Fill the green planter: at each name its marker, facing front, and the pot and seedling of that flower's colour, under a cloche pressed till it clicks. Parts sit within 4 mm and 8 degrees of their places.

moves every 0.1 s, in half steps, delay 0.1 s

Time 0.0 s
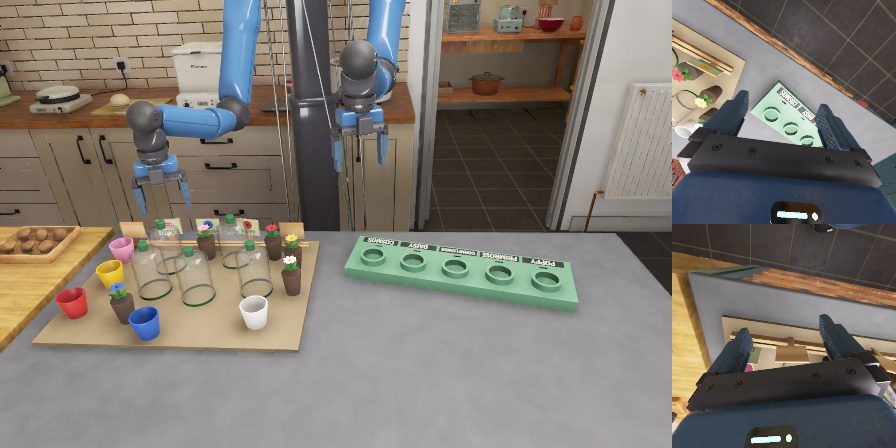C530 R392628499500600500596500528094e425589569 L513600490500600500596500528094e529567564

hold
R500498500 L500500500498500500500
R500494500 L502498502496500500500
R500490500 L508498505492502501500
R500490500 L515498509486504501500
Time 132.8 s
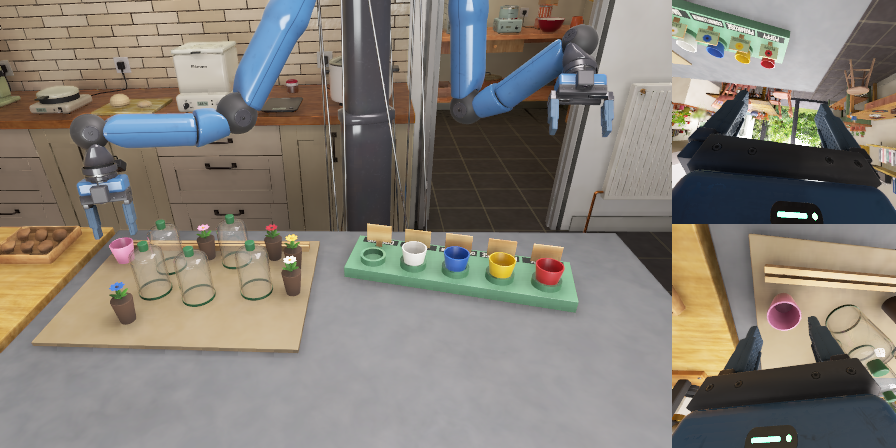C530 R373628470503599483598500519065e440574518 L631582484482567428597500476094e593590569

hold
R500508502
R502520502
R502528502
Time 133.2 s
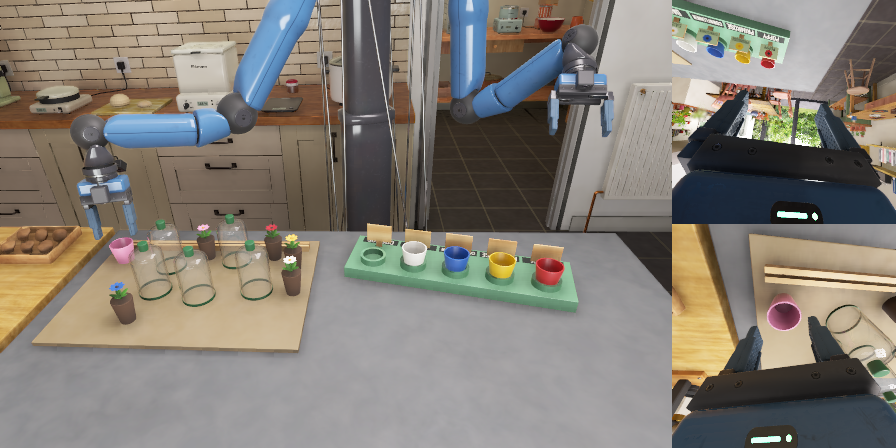C530 R373629470503599483598500519065e440575518 L631582484482567428597500476094e593590569

R500532500
R500528500
R500522500500502500481
R500514500
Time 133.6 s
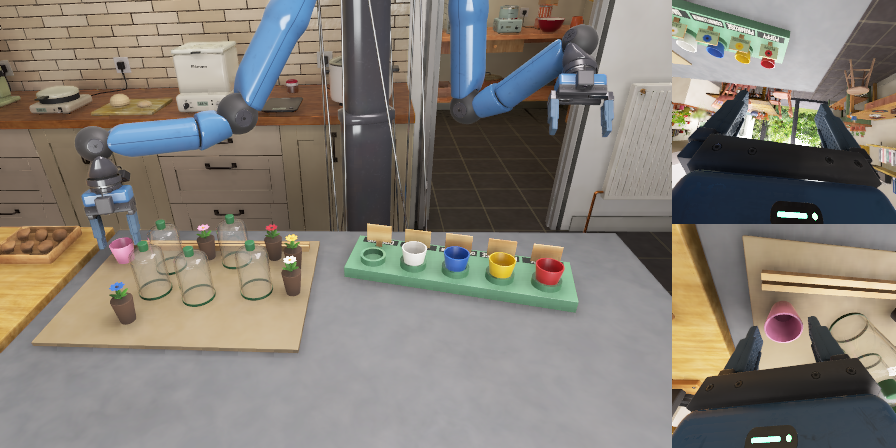C530 R373636470503599483598500519065e441575519 L631582484482567428597500476094e593590569

R500508502
hold
hold
R500500500
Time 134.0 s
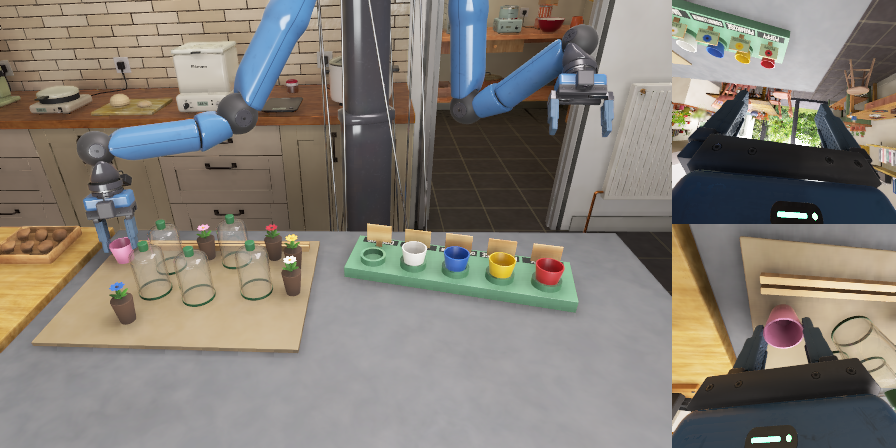C530 R373638470503599483598500519049e441575519 L631582484482567428597500476094e593590569

R500500500500500500496
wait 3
R502492500
R504484500
R510468497498500502500
R520450498496500502500
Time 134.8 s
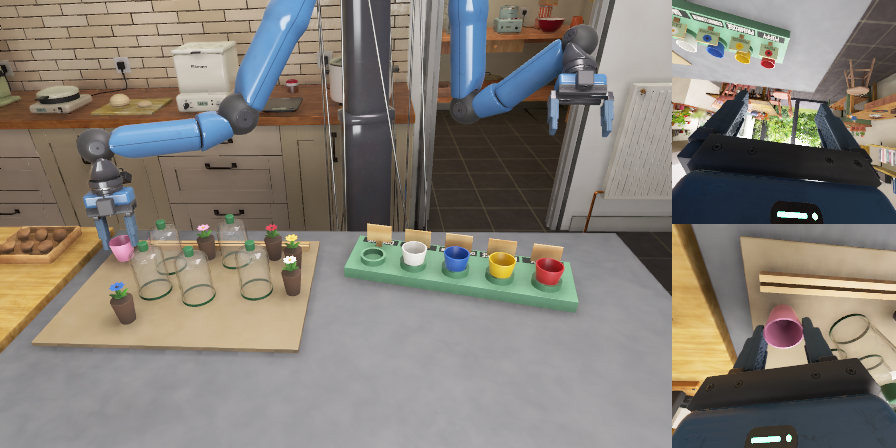C530 R373635470503599483598500519049e441575519 L631582484482567428597500476094e593590569

R530430498494500506500
R536416495493498511500
R546410492491498513500
R556412492489500513500
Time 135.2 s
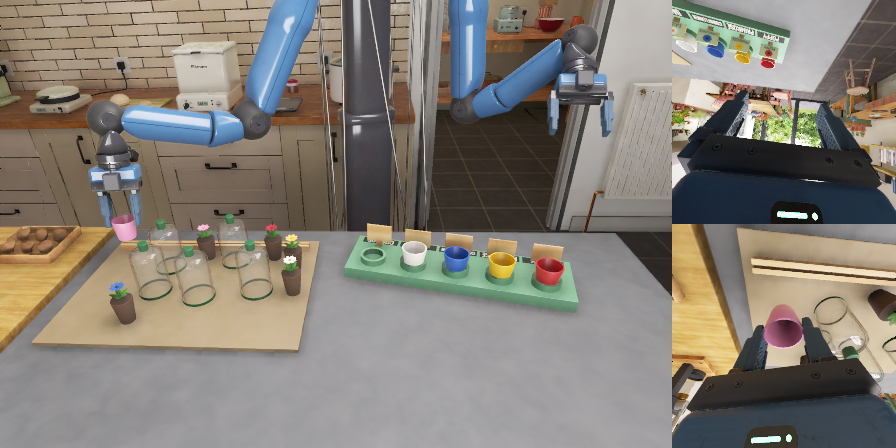C530 R380619469496598478598508519049e448579521 L631582484482567428597500476094e593590569

R565426491489500511500
R577440488489500509500
R589458489489500507500
R597474488490500505500
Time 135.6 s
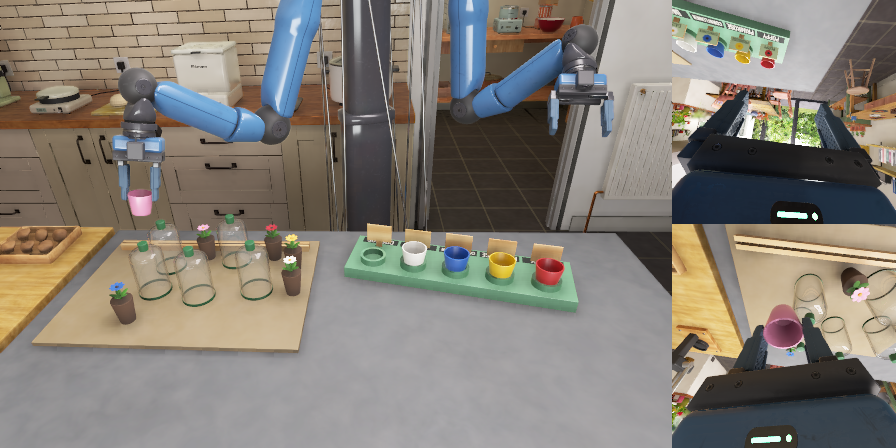C530 R396604467488595470597518517049e459584525 L631582484482567428597500476094e593590569

R603488488494498500500
R609496487496498496500
R609502489496500494500
R609504489495500492500
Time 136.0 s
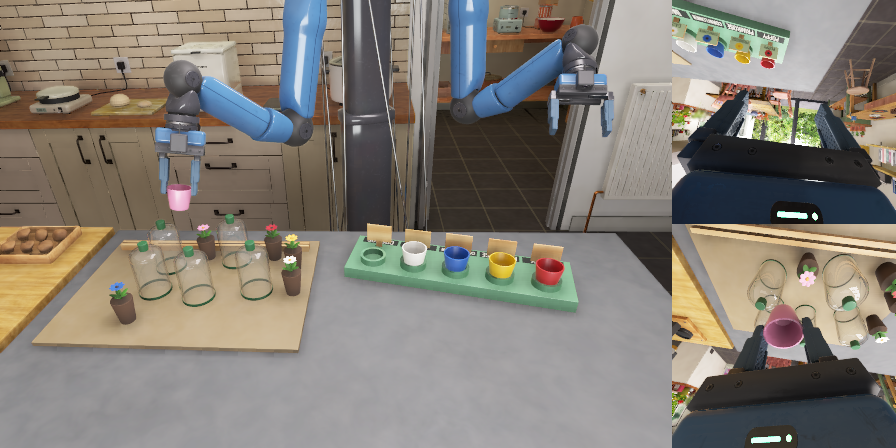C530 R419601464487593466597519517049e473589531 L631583484482567428597500476094e593590569

R611504487495498492500
R611506487495498492500
R609510489497498490500
R609514489501498490500
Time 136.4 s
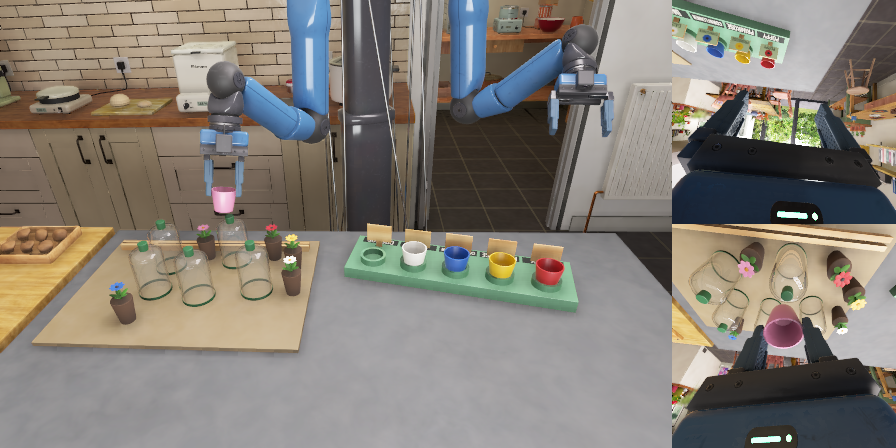C530 R443602462492592463597515517049e483590540 L631582484482567428597500476094e593590569

R609520489503498490500
R610526491505500490500
R608532491507500489500
R608534491509498491500
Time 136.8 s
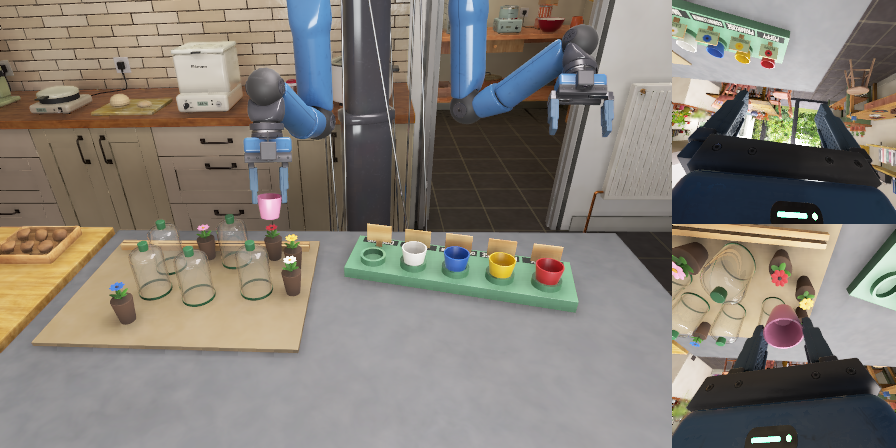C530 R467607460499594466598508517049e486590547 L631582484482567428597500476094e593590569

R606536492511498491500
R606538492511500493500
R604538492510500495500
R604540494510500497500
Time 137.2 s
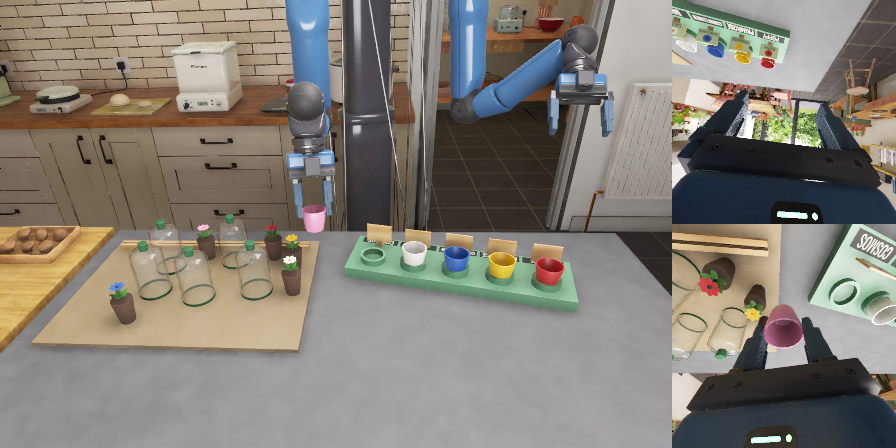C530 R490615458503596473598502518049e485590548 L631582484482567428597500476094e593590569

R600540492512500497500
R594538493510500499500
R578532494508500499500
R560526495506500500500
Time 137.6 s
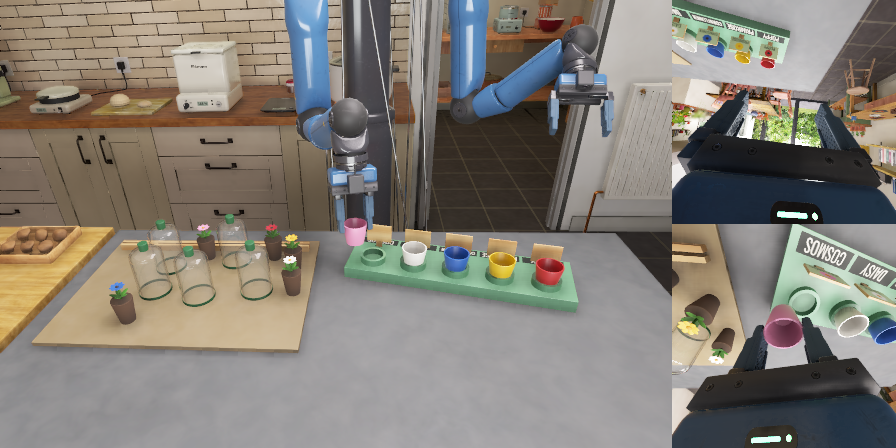C530 R511623457503598480598500518049e485590542 L631583484482567428597500476094e593590569

R540516497504498500500
R522508498
R508502499502500500500
hold
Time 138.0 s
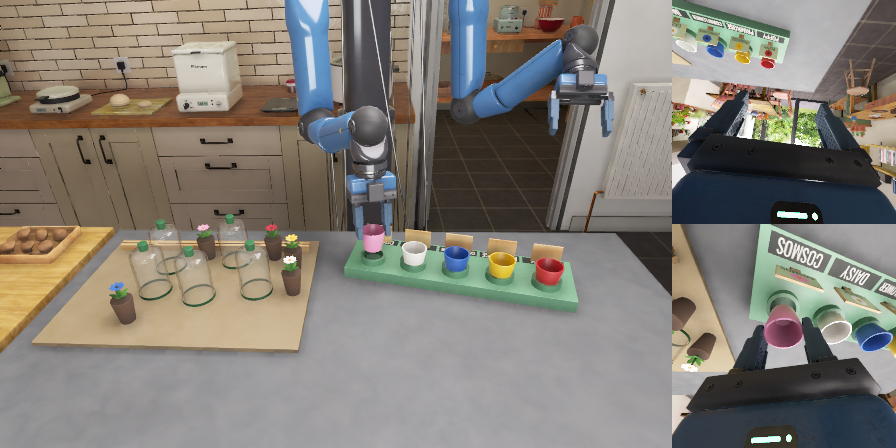C530 R518626456503598483598500519049e487590538 L631583484482567428597500476094e593590569

R500500500
hold
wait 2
R500506500498500500500
R500514500
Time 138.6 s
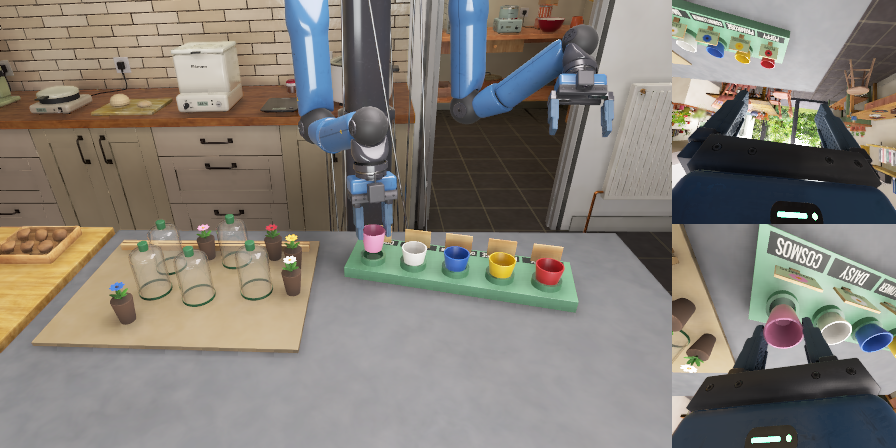C530 R519626456503599483598500518049e487590537 L631583484482567428597500476094e593590569

R500518502498500498500
R500518500
R500520500498500500500
R500518500
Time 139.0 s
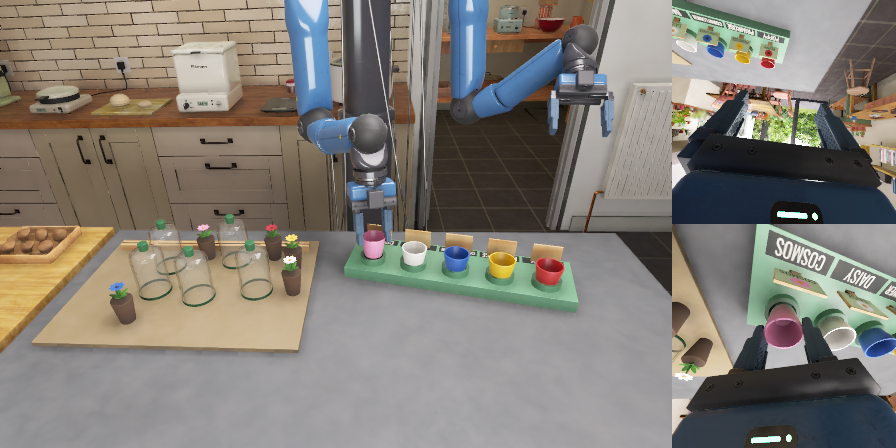C530 R519631456504598482598499518049e487590539 L631582484482567428597500476094e593590569

R500514500
R500510500
R500506502
hold
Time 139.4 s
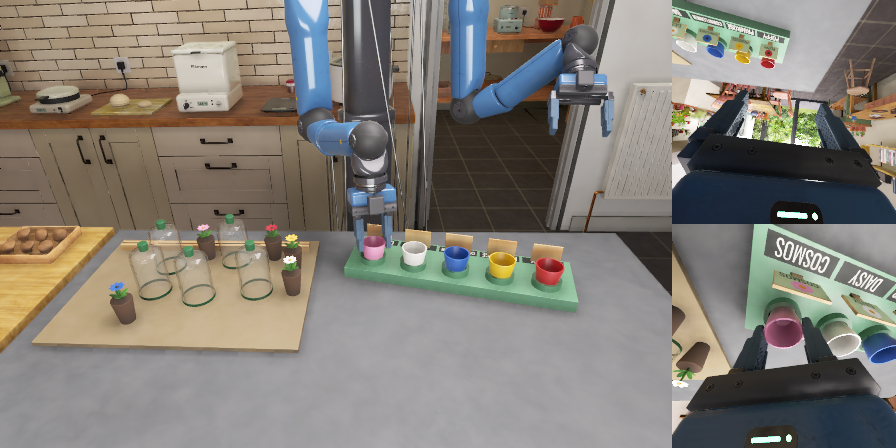C530 R519634456504598482598500518049e486590540 L631583484482567428597500476094e593590569

hold
hold
R500500500500500500513
hold
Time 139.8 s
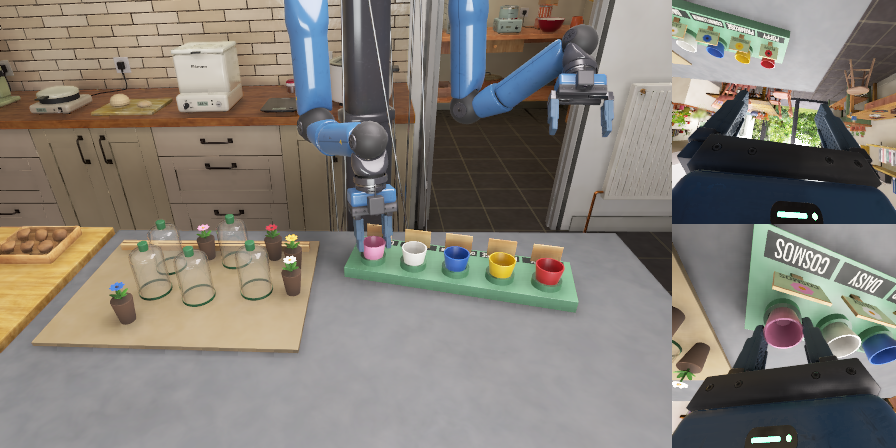C530 R519634456504598482598500518049e486590540 L631582484482567428597500476094e593590569

hold
hold
hold
hold
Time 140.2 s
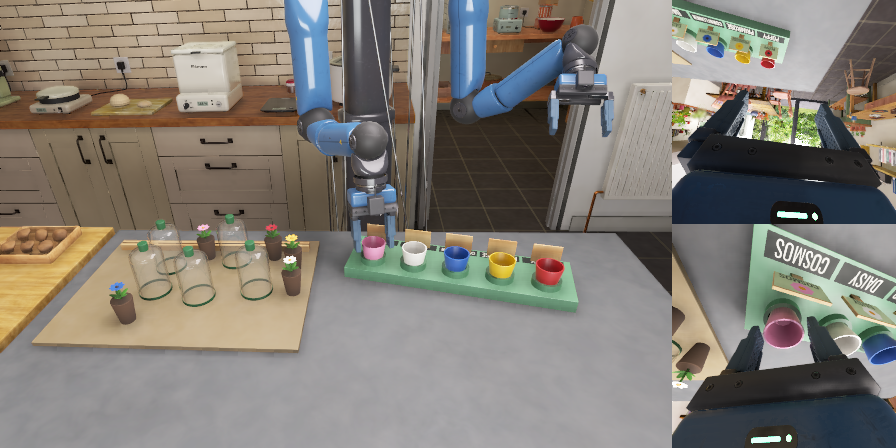C530 R519634456504598482598500518062e486590540 L631583484482567428597500476094e593590569

hold
hold
R498492500
R498482500
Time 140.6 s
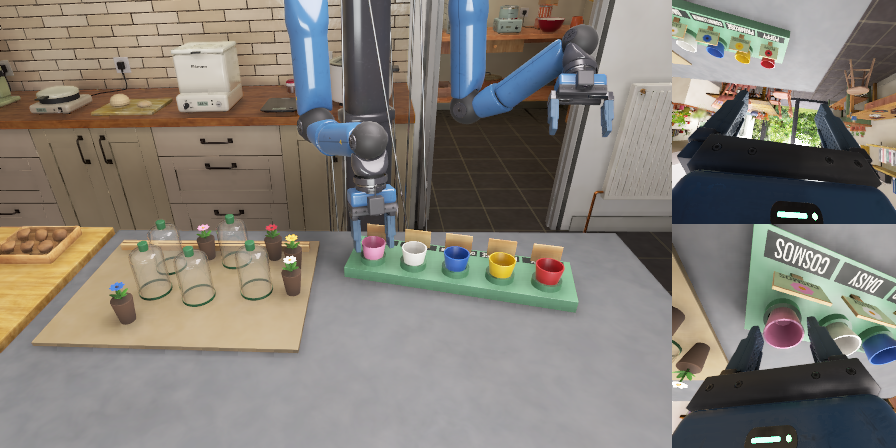C530 R519634456504598482598500518062e486590540 L631582484482567428597500476094e593590569

R496468500
R490454501
R476444504
R461442509500500500489
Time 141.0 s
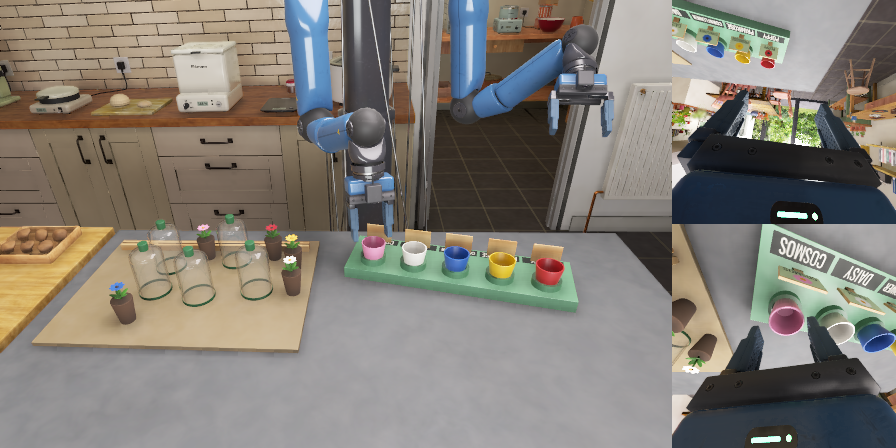C530 R517626456504598481598500518062e486590539 L631583484482567428597500476094e593590569

R439452513
R419468516502500500500
R403486520
R397500518
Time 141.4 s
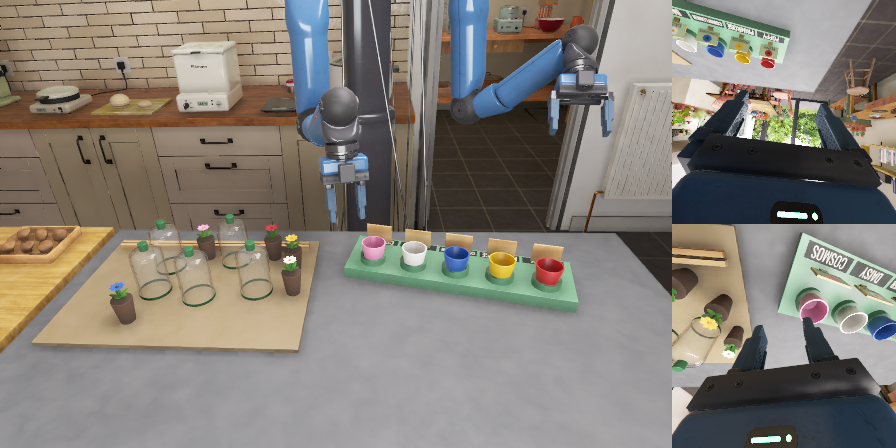C530 R502616459504598482598499519051e485590541 L631583484482567428597500476094e593590569

R395508520
R395512520
R399516520
R407518517502500502500
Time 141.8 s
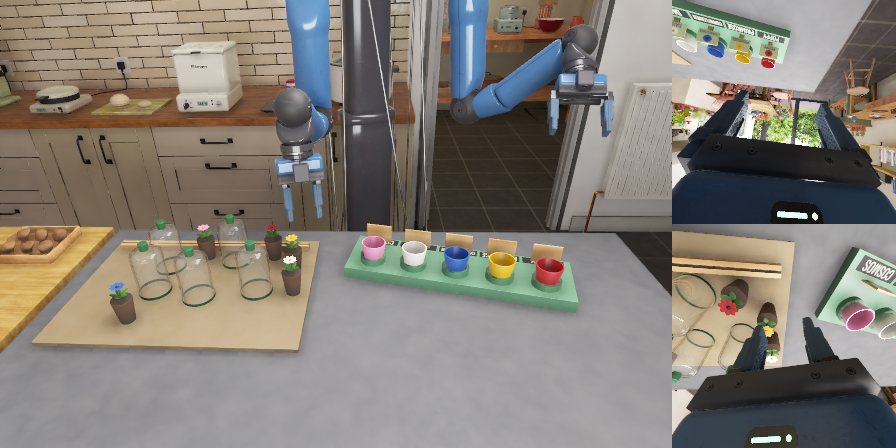C530 R479618464505598482598499519051e485590548 L631582484482567428597500476094e593590569

R423518514
R441516511
R462512507
R480508504500500502500
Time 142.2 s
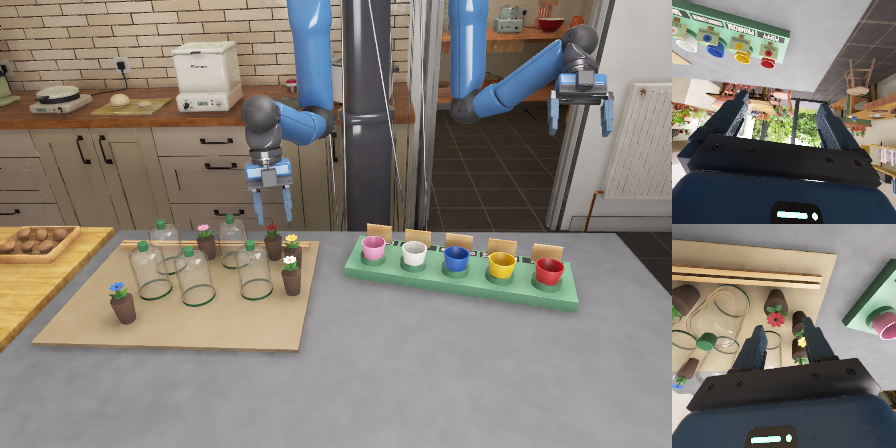C530 R464622467504598483598499519051e487590548 L631582484482567428597500476094e593590569

R492502501
R498500500
hold
hold
hold
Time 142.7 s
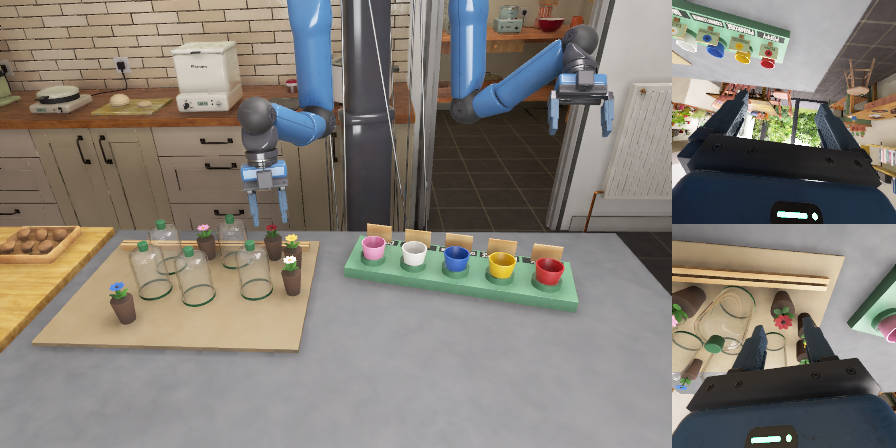C530 R462622467504598483598500519051e487590548 L631583484482567428597500476094e593590569

R498512500
R498528502500500500497
R500542502
R500548500
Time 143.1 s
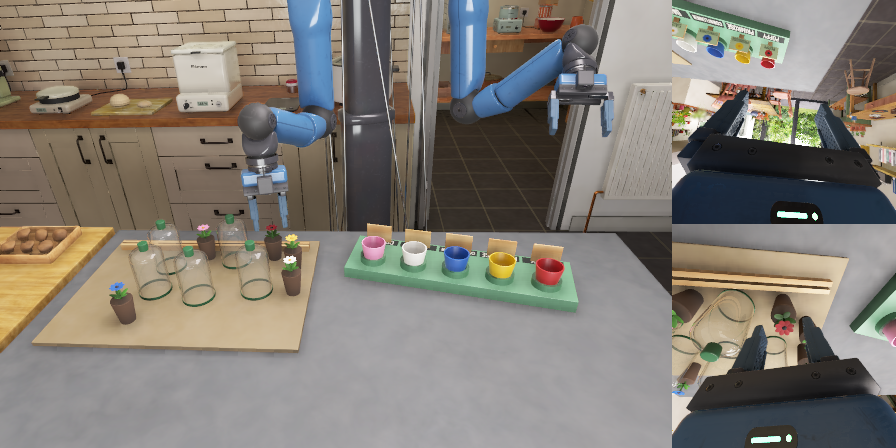C530 R462627467504598483598499519051e487590549 L631582484482567428597500476094e593590569

R500540500500500502497
R500528500
R500518500498500500497
R500510502
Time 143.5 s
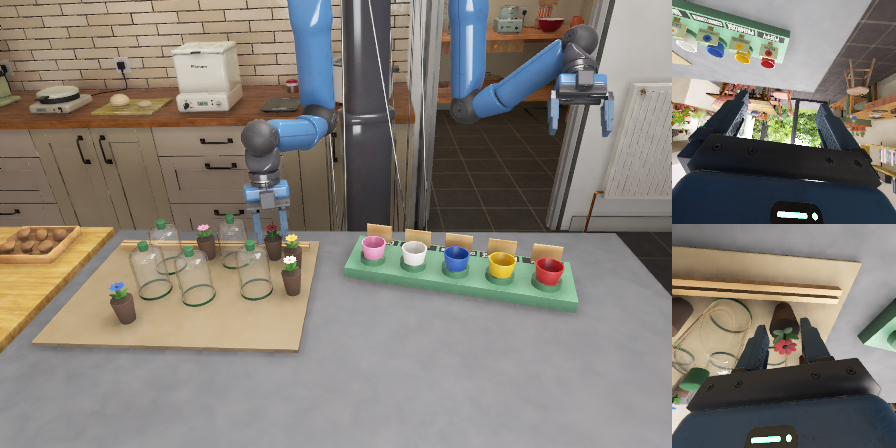C530 R462635467503599483598500519042e488590551 L631582484482567428597500476094e593590569

R500502500500500500497
hold
hold
hold
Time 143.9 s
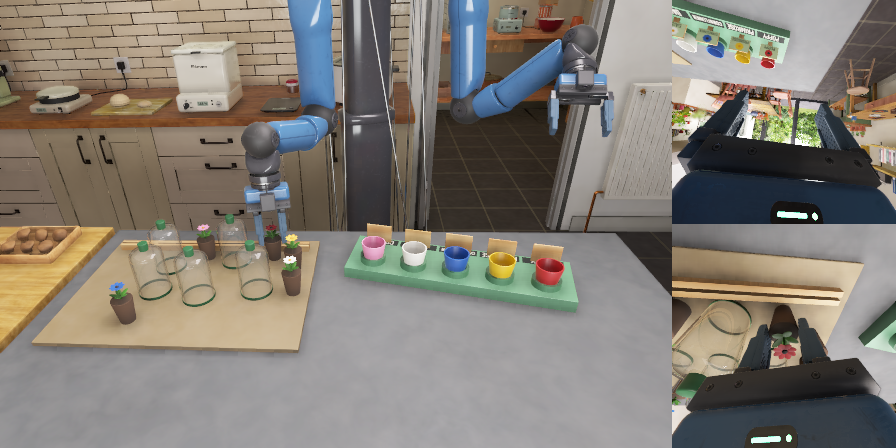C530 R462635467503598483598500519040e488590551 L631582484482567428597500476094e593590569

R500500500500500500497
R500498502500500500496
hold
R500500500
hold
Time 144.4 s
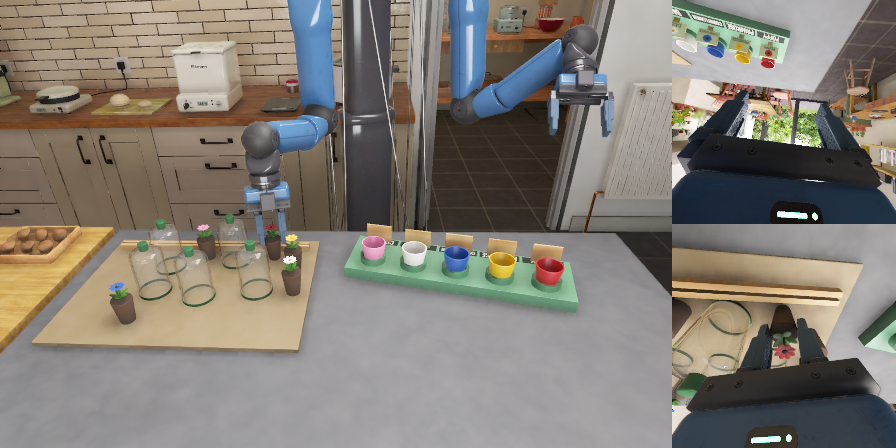C530 R462635467503598483598500519036e488590551 L631582484482567428597500476094e593590569

hold
R500492500
R500482500498500500500
R504464498494498500500
R508446497492498503500
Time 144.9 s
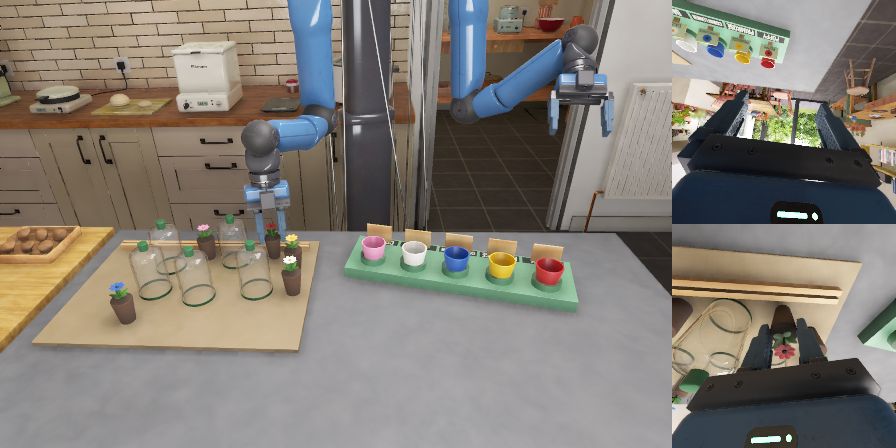C530 R462634467503598482598500519036e488590551 L631582484482567428597500476094e593590569

R513428493488498503500
R523416490484498503500
R537418487484496503500
R551430484486494501500
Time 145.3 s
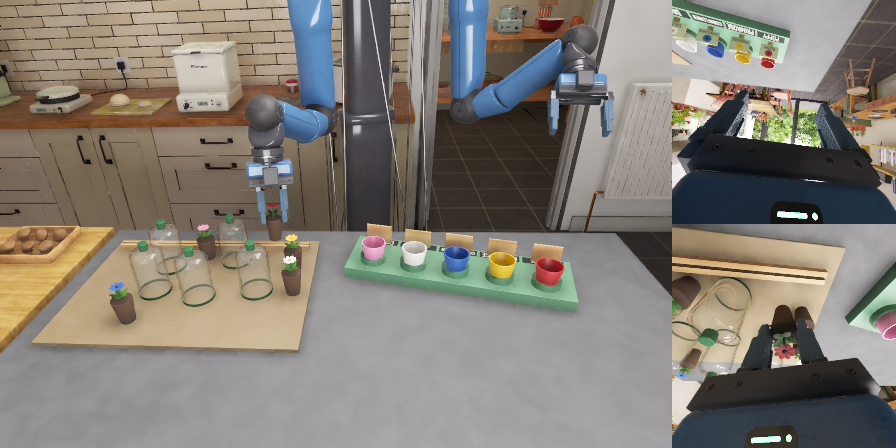C530 R465619466501596473598504520036e488590553 L631582484482567428597500476094e593590569

R567448479490492499500
R582468475494492496500
R594486474498490496500
R602500474502488494500
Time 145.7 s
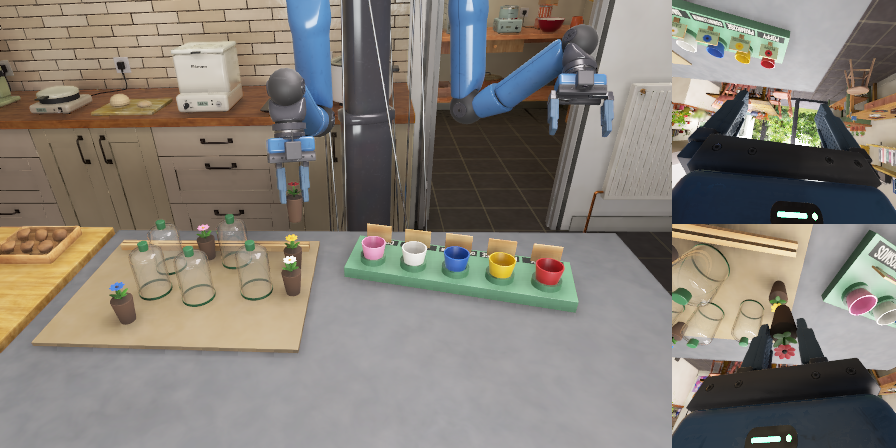C530 R479607461503594466597506525036e486590551 L631582484482567428597500476094e593590569

R604506474504488494500
R606508473506488496500
R606510473506488498500
R606510473504488498500
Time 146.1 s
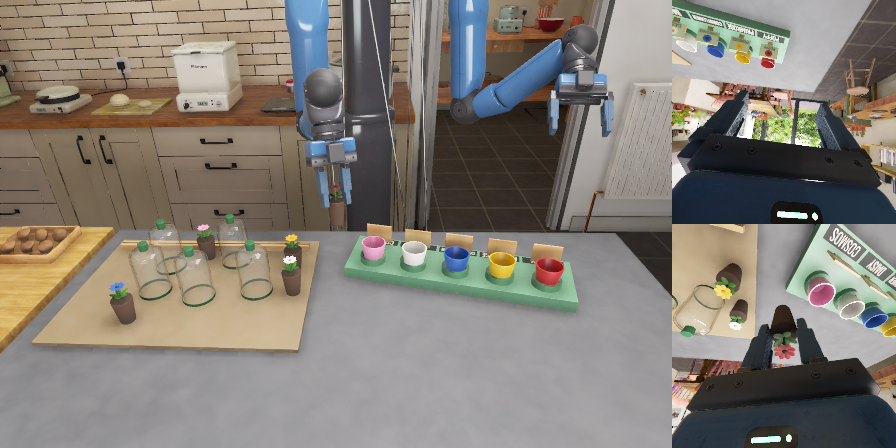C530 R502607456508595469594503533036e485590543 L631582484482567428597500476094e593590569

R604508474504488498500
R604508474506488498500
R604510474506490500500
R606510473506490500500
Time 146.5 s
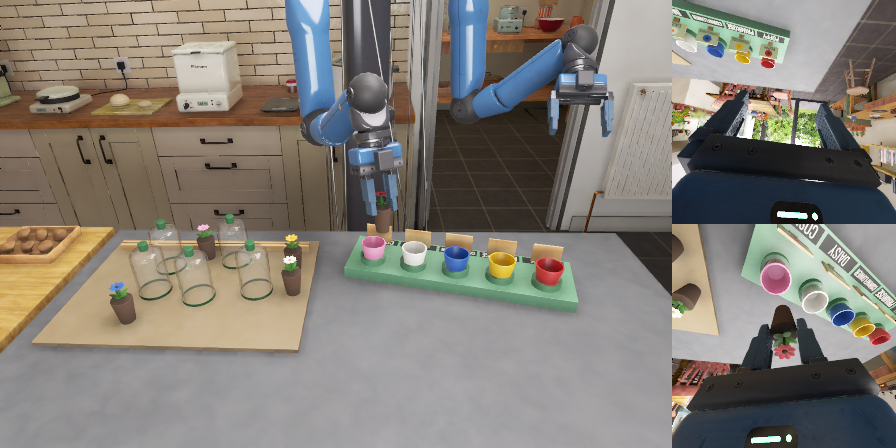C530 R525609450512596473591501541036e490589531 L631582484482567428597500476094e593590569

R604508472504488500500
R604508472504488502500
R604510474504488502500
R604508474504488502500
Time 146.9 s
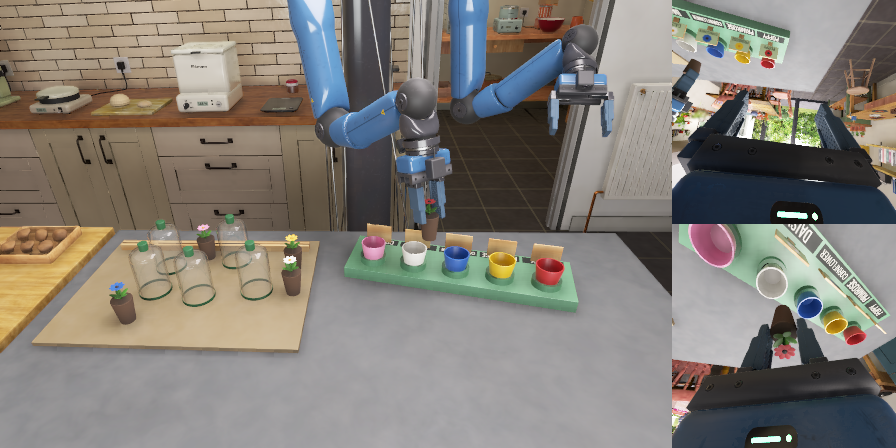C530 R548611444512597478587500549036e501585519 L631583484482567428597500476094e593590569

R602508474504488502500
R602508472504490502500
R604510472504490502500
R602508472504488502500
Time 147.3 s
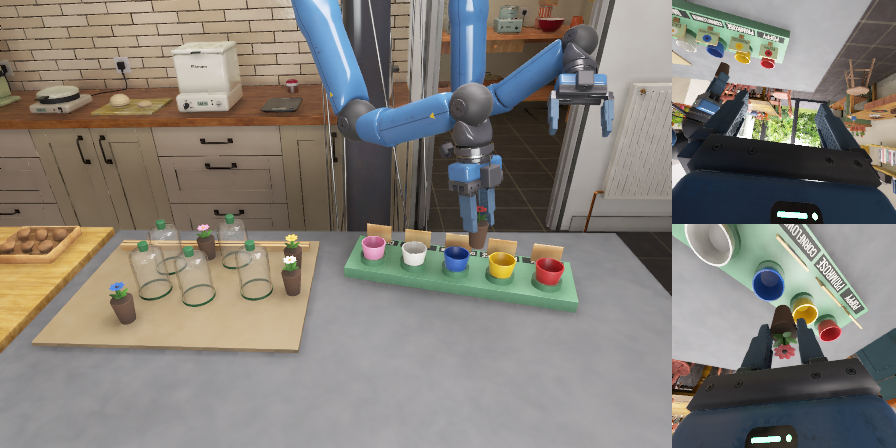C530 R571613439512598482583500556036e515578508 L631582484482567428597500476094e593590569

R598510474502488502500
R592510477502490502500
R577510480502492502500
R557508483502494502500
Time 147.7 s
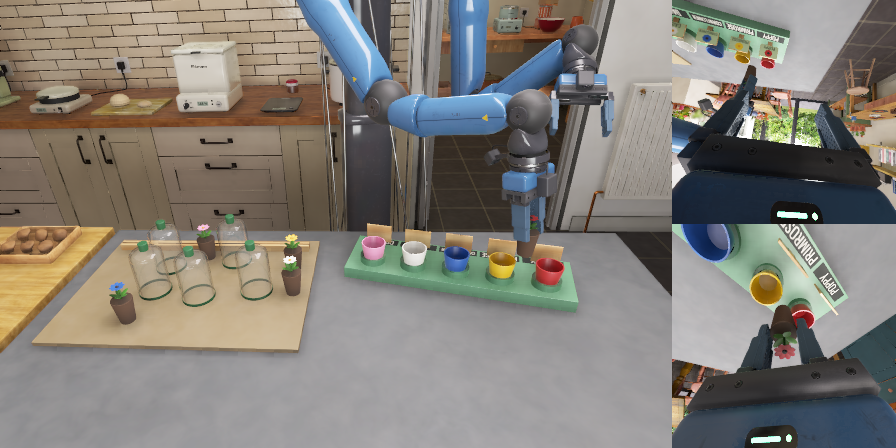C530 R593615433512598485578500563036e530564498 L631583484482567428597500476094e593590569

R535506487500496500500
R519502492
R508502497500498500500
hold
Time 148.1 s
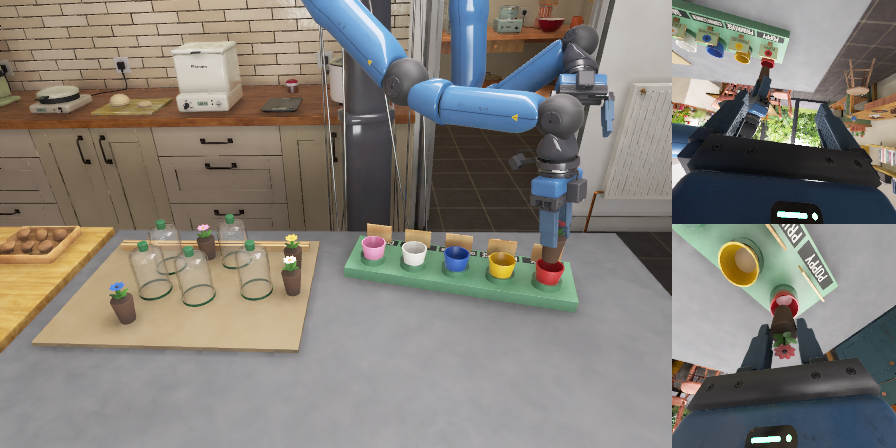C530 R603617431511598486576500565036e538554493 L631583484482567428597500476094e593590569

hold
hold
hold
R500508500500500498500
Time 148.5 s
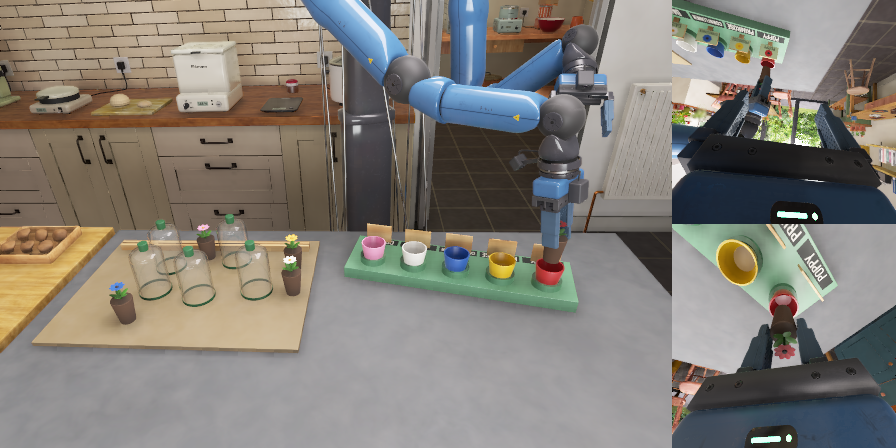C530 R603617430511598487576500565036e538553493 L631583484482567428597500476094e593590569

R500518500
R500528502
R502532500
R500534500
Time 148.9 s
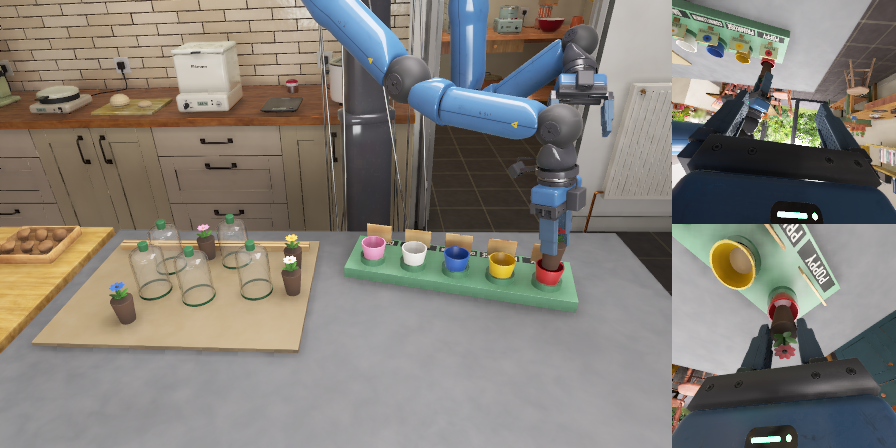C530 R603622431512598487576500565036e538553493 L631582484482567428597500476094e593590569

R500534500
R500528500
R500518500
R498512500
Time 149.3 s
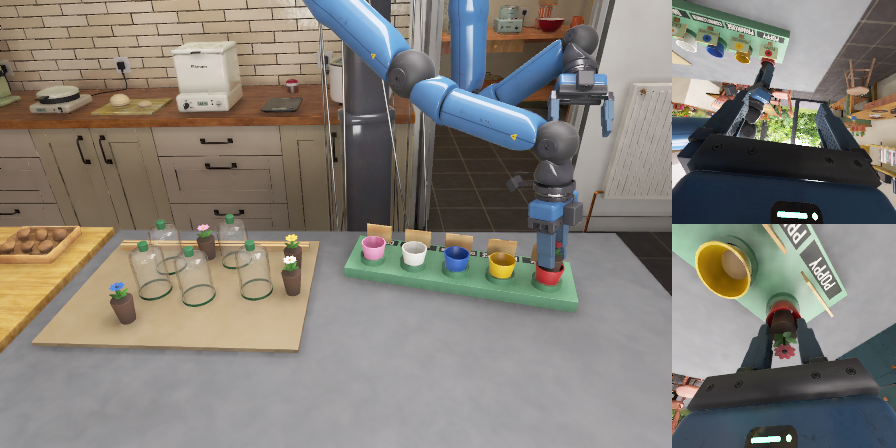C530 R603628430512598487576500565036e540550491 L631583484482567428597500476094e593590569

R498508502
R500502500
hold
hold
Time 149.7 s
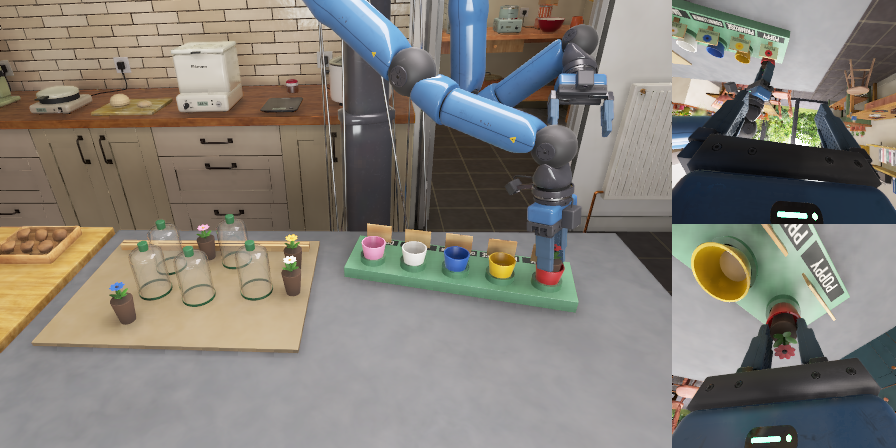C530 R603630430512598487576500565036e540549491 L631582484482567428597500476094e593590569

hold
hold
hold
hold
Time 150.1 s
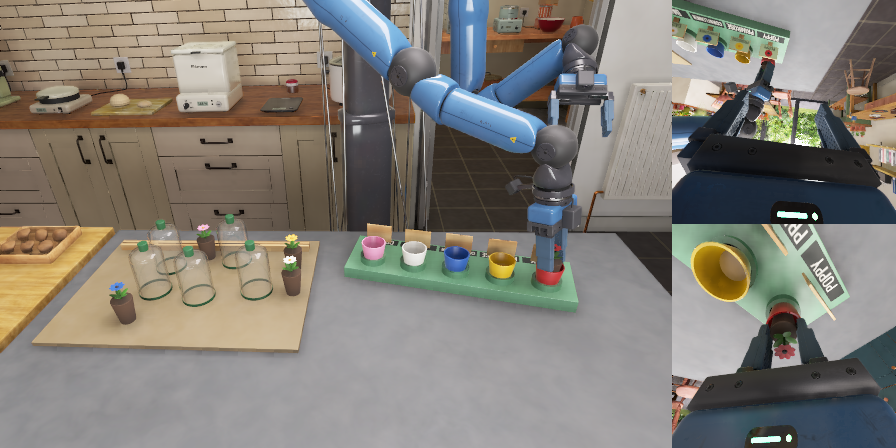C530 R603630430512598487576500565036e540549491 L631583484482567428597500476094e593590569

R500500502498500500513
hold
hold
hold
